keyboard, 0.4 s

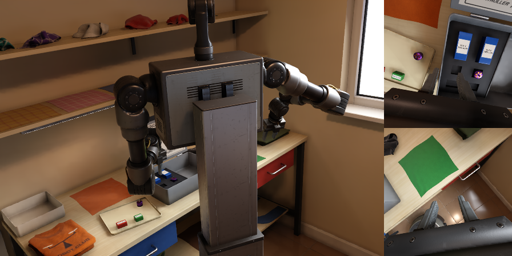R 348 762 1750, -14 90 40, 95 0 32, 46. L -233 837 1559, -5 100 7, 76 0 65, 42. Base. Camera 1746, -3 36 93, 100 7 0

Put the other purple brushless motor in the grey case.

L> a60 f17 s47
